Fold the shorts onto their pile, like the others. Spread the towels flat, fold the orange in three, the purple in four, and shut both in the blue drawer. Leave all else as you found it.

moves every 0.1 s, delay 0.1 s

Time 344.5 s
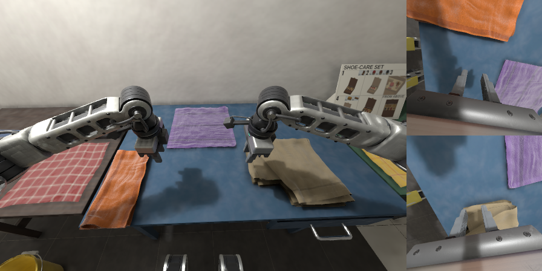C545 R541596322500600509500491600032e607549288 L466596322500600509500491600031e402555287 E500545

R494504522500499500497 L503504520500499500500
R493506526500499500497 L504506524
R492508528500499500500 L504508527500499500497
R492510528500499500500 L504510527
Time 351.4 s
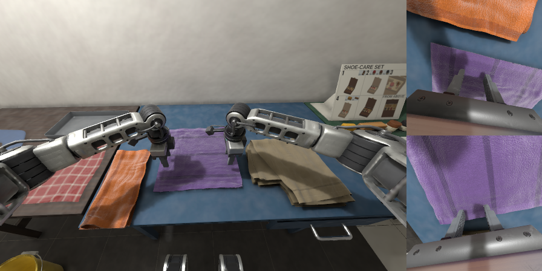C545 R529617335500600500495500600043e590557296 L466617332500600499495501600043e409563289 E500545

R500508528 L499508527501499500500
R501511523501499500500 L499511523
R501514515 L499515515
R500517509 L500517509
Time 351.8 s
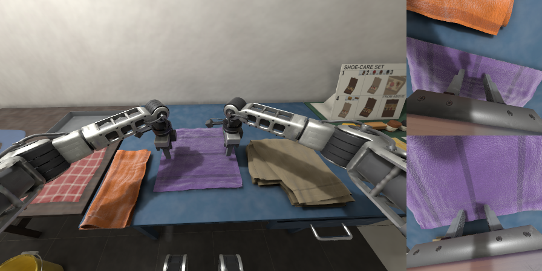C545 R530621348500600500495500600043e582558299 L466621345500600500495500600043e416563293 E500545

R500516504500500500500 L501515503
R500512501 L500511501
L500507500
hold
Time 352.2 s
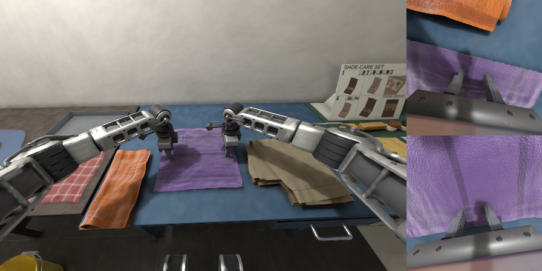C545 R529626350500600500495500600043e580559300 L466626346501600500495500600043e418564293 E500545

R501503500
hold
L500502499
R501499499 L500499499
R501496499 L500496499
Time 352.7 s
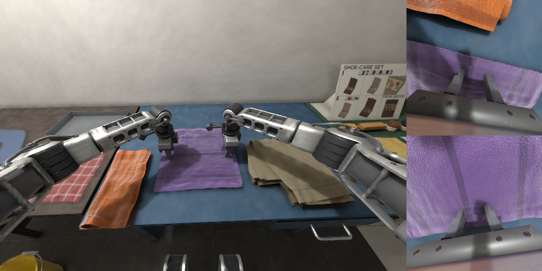C545 R530626350500600500494500600043e580559299 L466626346500600500495500600043e417564293 E500545

R500496497 L500496498
R500497496 L500497496
R500500497 L500500496
R500503498 L500503498
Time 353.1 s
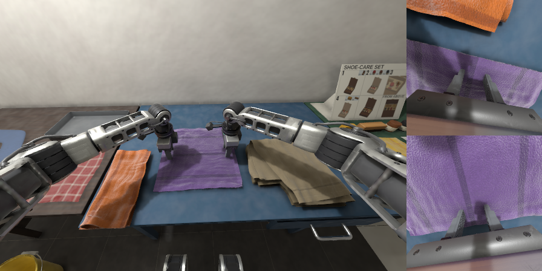C545 R530625349500600500495500600043e581559299 L466625345500600500495500600043e416564292 E500545

R500505499 L500505499
R500505499 L500505499
R500504500 L500504500
hold
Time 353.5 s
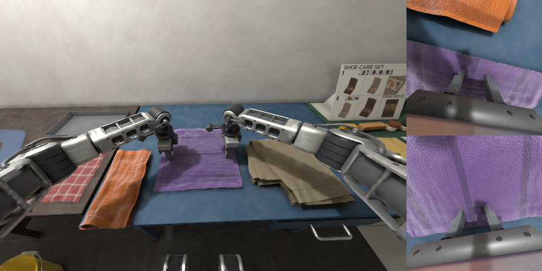C545 R530626348500600500495500600043e581560299 L466626345500600500495500600043e416565292 E500545

hold
R500503500500500500495 L500503500499500500495
hold
hold
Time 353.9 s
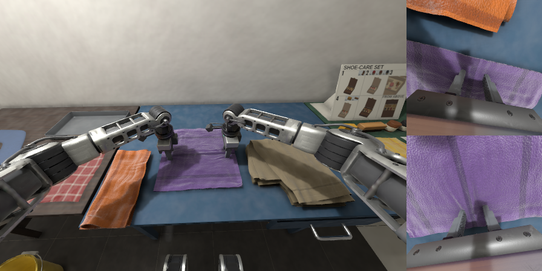C545 R530626349500600500494500600038e581560299 L466626345501600500494500600038e417565293 E500545

hold
R500503500500500500494 L500503499500500501494
hold
hold
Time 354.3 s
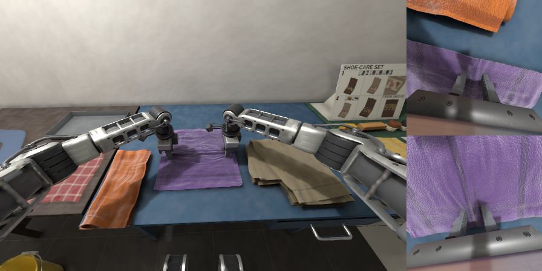C545 R530626349500600501494499600032e581560299 L466626345500600500494500600032e417565293 E500545

hold
R500503500499500500494 L500503500500500500494
hold
hold
hold
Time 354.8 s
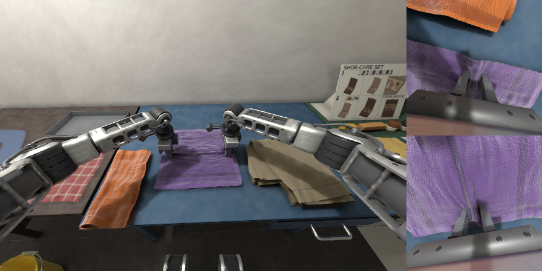C545 R530626349500600500494500600026e581560299 L466626345500600501494499600026e417565293 E500545

R500503500500500500495 L499503500499500500495
hold
hold
L499503500500500500500
R501503499500500500494 L500503500500500500495
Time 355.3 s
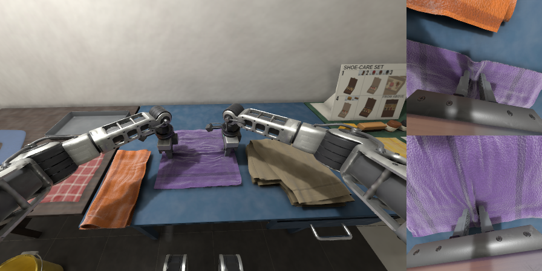C545 R530626349500600500494500600021e581560299 L466626345500600500494500600021e417565293 E500545

hold
L499503499500500500497
hold
R500503500499500500495 L499503500499500500497
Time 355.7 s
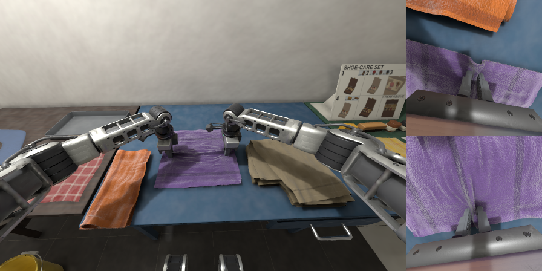C545 R530626348500600501494499600016e581560299 L466626345500600500495500600014e417565292 E500545

hold
hold
hold
R501503500500501500495 L500503499500500501494
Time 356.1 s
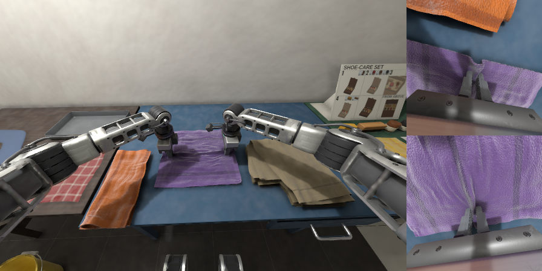C545 R530626349500600500494500600011e581560299 L466626345501600500495500600012e417565293 E500545

R501503500500501500495 L500503499500500501494
L500503499500500500500
hold
hold
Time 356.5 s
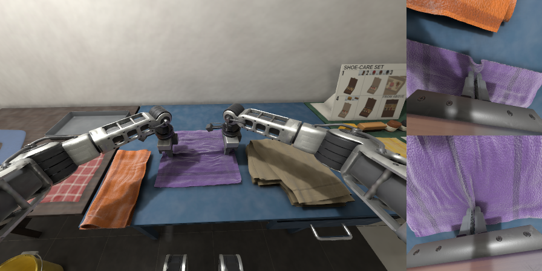C545 R530626348500600500495500600005e581560299 L466626345500600500494500600005e417565292 E500545

R500503500500500499490 L500503499499500500490
hold
hold
hold
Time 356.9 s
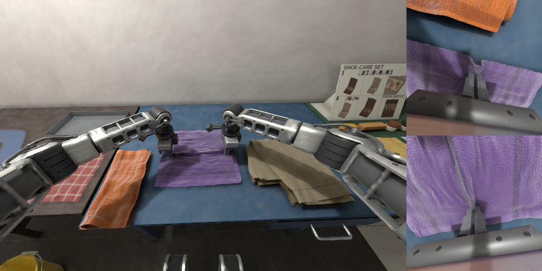C545 R530626349500600500495500600004e581560299 L466626345500600500494500600004e417565293 E500545

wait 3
R501499500 L500499500
R501494500 L499494500500500500500
R501488500501500500500 L499487500501500500500
R500481501 L499481501502500500500
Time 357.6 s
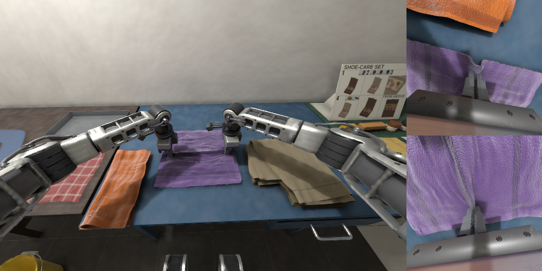C545 R530624348500600501495499600004e582558299 L466623345500600500494500600004e416564292 E500545

R501477501502500501500 L500477501502500500500
R501475501 L499475502502500500500
R501473502502500500500 L499473502502500501500
R500473502502500500500 L499474502502500501500
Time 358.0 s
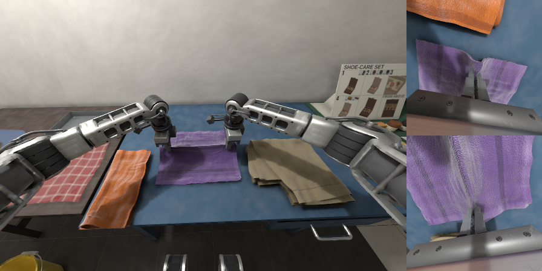C545 R530613349500600504495496600004e585554300 L465613345500600503495497600004e414560293 E500545

R501474502502500500500 L499474502503500500500
R501474502502500500500 L499474502503500500500
R500474503503500500500 L499473503503500500500
R500474503503500500500 L499474503503500500500
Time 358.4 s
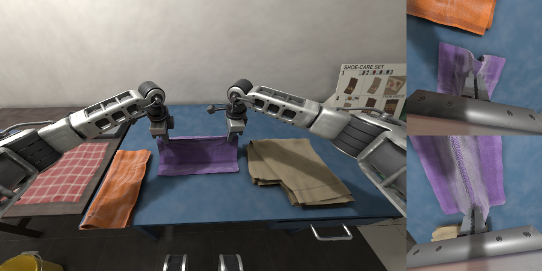C545 R530601350499600507495493600004e587549301 L465601346500600507495493600004e412555294 E500545

R500474503503500500500 L499474503503500501500
R500474503503500500500 L499475503503500501500
R500477503503500499500 L500476504503500500500
R500480503503501500500 L499480503503500500500
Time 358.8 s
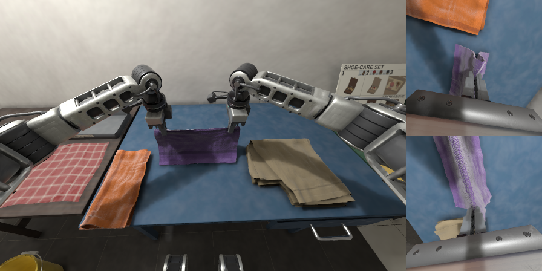C545 R530590351499599511495489599004e587544301 L465591348500599511495489599004e412551295 E500545

R499485502502501500500 L499485503
R500489501502500500500 L500490502
R500494501 L500494501501500500500
hold
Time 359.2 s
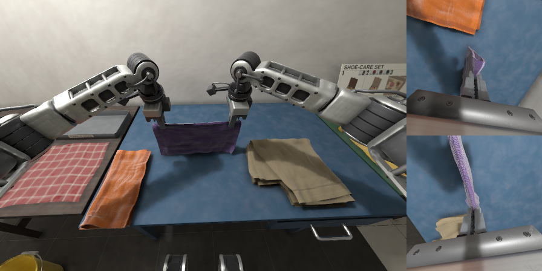C545 R530585352499599514495486599004e588542302 L465585348500599513495487599004e412549296 E500545

hold
hold
hold
hold
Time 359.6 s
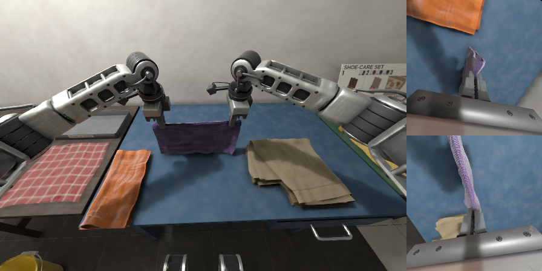C545 R530585352499599514495486599004e588542302 L465585348500599513495487599004e411549296 E500545

hold
hold
L500501499
hold
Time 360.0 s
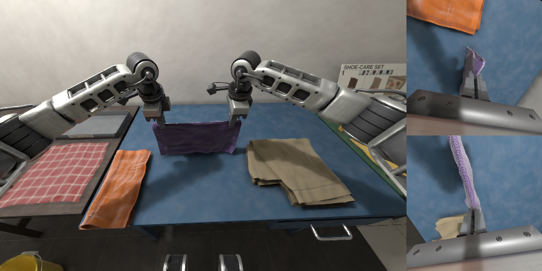C545 R530585352499599514495486599004e588542302 L465586348500599513495487599004e411549296 E500545

L500500500
hold
hold
hold
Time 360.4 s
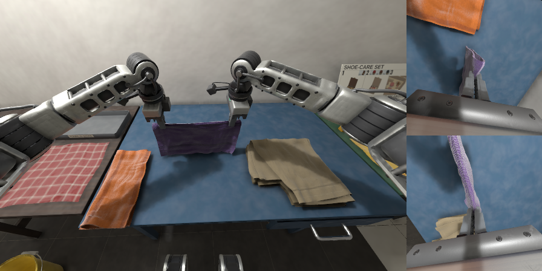C545 R530586352499599514495486599004e588542302 L465586348500599513495487599004e411549296 E500545

hold
hold
hold
hold
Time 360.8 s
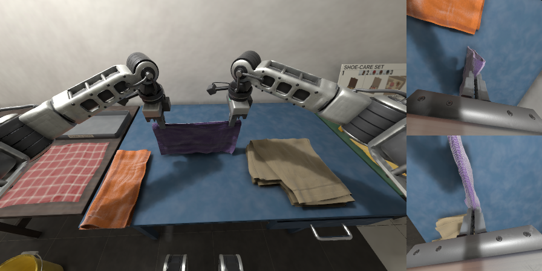C545 R530585352499599514495486599004e588542302 L465586348500599513495487599004e411549296 E500545

hold
hold
hold
hold
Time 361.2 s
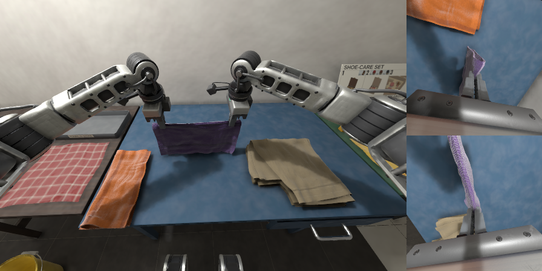C545 R530585352499599514495486599004e588542302 L465586348500599513495487599004e411549296 E500545

hold
R500501497 L499501497501500501500
R500502494501500500500 L500502494
R501504490503500500500e508507495 L500504490502500500500
R501505487503500500500 L500505487503500500500
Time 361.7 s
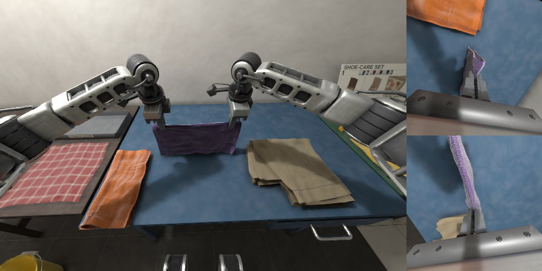C545 R530587349499599515495485599004e589543301 L465587346499599515495485599004e410550295 E500545

R501506484504500500500 L500506485504500500500
R501508483504500500500 L500508483505500500500
R501509482505500500500 L500509482505500500500
R501509482505500500500 L500509482505500501500
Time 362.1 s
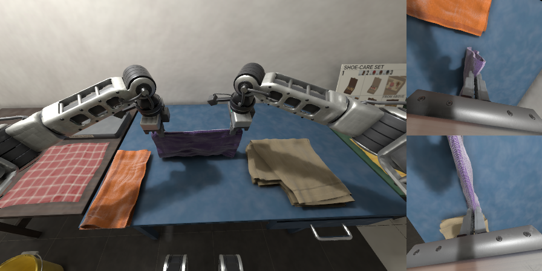C545 R530589343499598520495480598004e593546298 L465590340499598521495479598004e406552292 E500545

R501510483505500500500 L501509483505500501500
R501511484504500500500 L501511484505500500500
R500512484504500500500 L500512484504500500500
R501512484504500500500 L500512484504500500500
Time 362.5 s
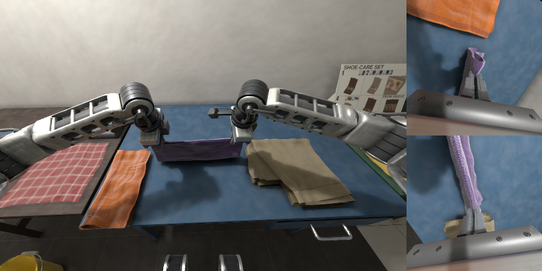C545 R530594336499596527495473596004e597548295 L466594332499596528495472596004e403555288 E500545

R501513484504500500500 L501512485504500500500
R501513485504500500500 L501513485504500501500
R501513486504500500500 L500514485503500501500e494504493
R501514486503500500500 L500514486503500500500
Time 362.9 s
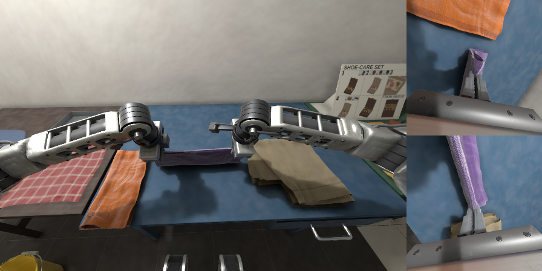C545 R531599329498594533495467594004e601552292 L466599325498594533495467594004e400558284 E500545

R501515485503500500500 L500514486503500500500
R501514486503500500500 L501514485503500500500
R501515486503500500500 L501515486503500500500
R501515487503501500500 L500515487503500500500
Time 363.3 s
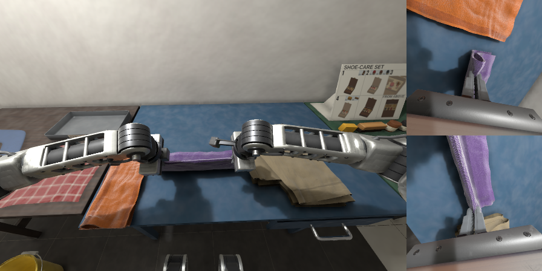C545 R531606322498593537495463593004e603556288 L466606319499593537495463593004e398561280 E500545

R501516487503500500500 L500516487503500501500
R501516488503500500500 L500516487503500501500
R501516488 L500516488503500500500e499514488
R500516488502500500500 L500516488502500500500e500517485
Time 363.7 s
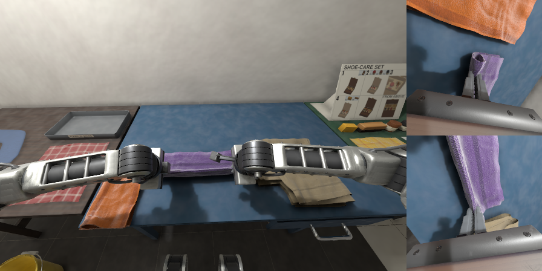C545 R531613316498591541496459591004e604560285 L466613313498591541496459591004e397566275 E500545

R500516487 L500516487e501517485
R501516486501500500500 L501515487501500500500e501514486
R501514488 L501514488e500512488
R501511489 L500512489e500510489
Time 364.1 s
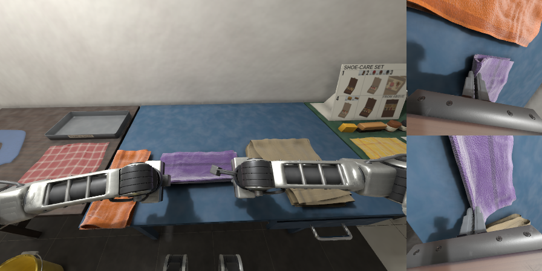C545 R532620311498591542496458591004e604564283 L467620308498591542496458591004e397572269 E500545

R501509491 L500509491e500508491
R501506494 L500505494
R500503497 L500503497
hold
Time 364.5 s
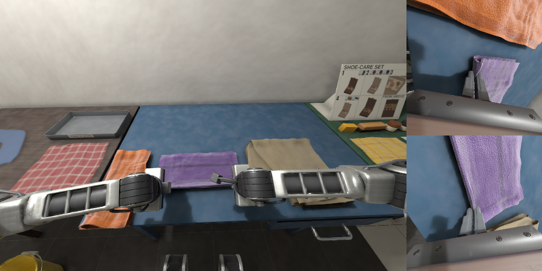C545 R532623308498591542496458591004e605566281 L467623305498591542496458591004e397574267 E500545

hold
hold
R500500500499500500514 L500499500499500500514
R500500499497500500526 L500499499497500500526
R501499498495500500500 L500500498495500500500
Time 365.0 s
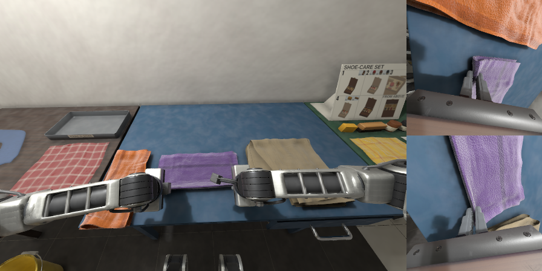C545 R532623308498591541496459591021e604566281 L467622305498591540496459591025e397574267 E500545

R500499497493500500500 L500500497493500500500
R500499495493500499500 L500499495493500500500
R500498494493500499500 L501498494493500500500
R500497492493500500500 L501497492493500500500
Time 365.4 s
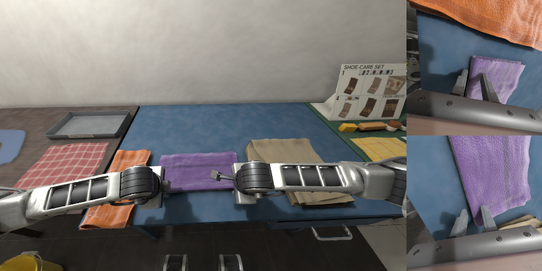C545 R532622306499595532495468595030e604565282 L467622303498595531496469595030e398574268 E500545

R500497490493500500503 L500496490493500500503
R501494489493500500500 L500494489493500499500
R501490490493500500504 L501491490493500499500
R501486492492500499500 L501486492492500500500
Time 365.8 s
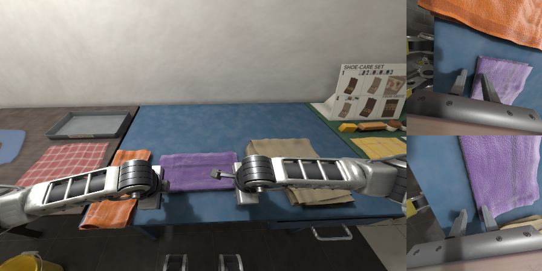C545 R532619302499598520496480598035e605563283 L467619298499598520495480598033e398573269 E500545

R500481495491500499505 L501480495491500500507
R499476500491500500500 L500476500491500500500
R499473504491500500504 L500474504491500499504
R500474508491500499500 L499474507491500499500
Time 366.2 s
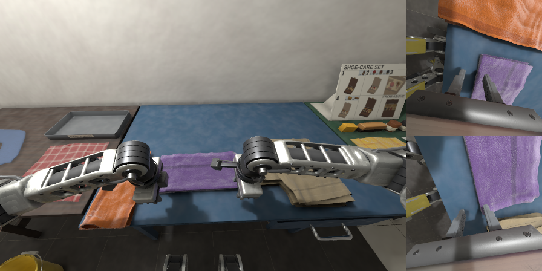C545 R532609301499600507495493600044e604558287 L467610298500600507495493600044e400570274 E500545

R500478510493500499500 L499477509493500500500
R500487506496500500500 L500487507496500500500
R500495502 L500496503
hold
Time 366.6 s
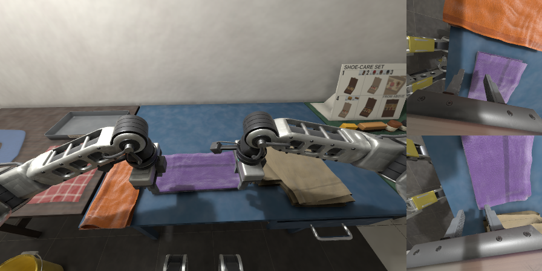C545 R532603304500600500495500600044e602555289 L467603300500600500495500600044e401568278 E500545

L500500500
R500501500
R500501500500498500500 L500500504500502500500
R499500500500495500500 L500500509500505500500
R498500500501492500500 L500500515499507500500
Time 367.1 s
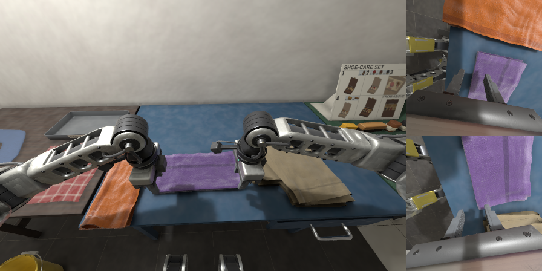C545 R532603304500600500493500600044e602555289 L467603301500600500497500600044e401568279 E500545

R498500500502490500500 L501500520499510500500
R497500501502488500500 L501501524499512500500
R497500501502487500500 L502501526499514500503e506491512
R496501501502486500500 L503500526499514500500e505487513
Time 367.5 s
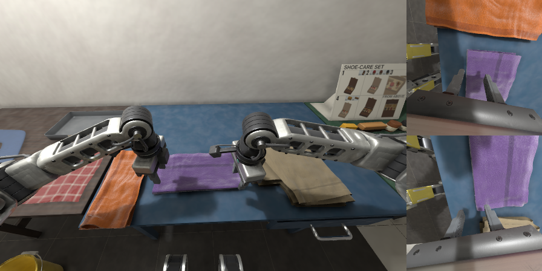C545 R531603304500600503477497597044e602555290 L467604310500600498513502599046e404565283 E500545

R495501501502486499503 L503500525499514499500e506485514
R494500501502486499500 L504500524499514499500e507488513
R494500501503486499500 L505500523500514499500
R494501501503485499500 L506500521500514500500
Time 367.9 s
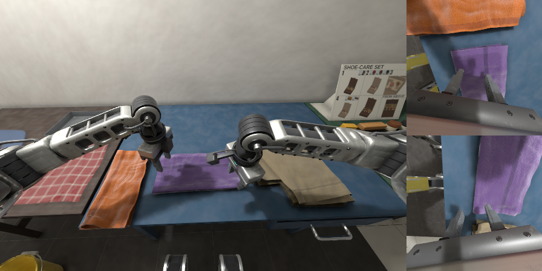C545 R529604304500600505460495591047e600554291 L469604320500600496531503595047e406561288 E500545

R494501501502485499500 L506501518499514500500
R493500502502486499500 L507501516499514499500
R493500501502486499500 L507501514499515499500
R492501501502486499500 L507500512499515499500
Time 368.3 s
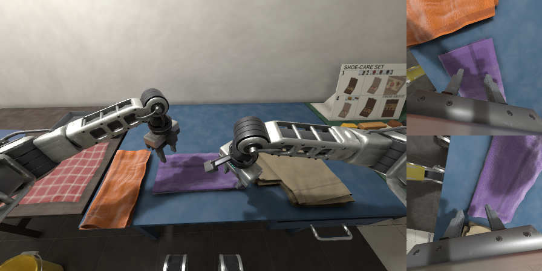C545 R526604305500600510439492579047e597554293 L472604329500600495553504585047e412559293 E500545

R492501502502486499500 L508500509499514499500
R491501502503486499500 L509501506499514499500
R490501502503485498500 L510502505498515499500
R488501502503484498500 L514502504498516498500
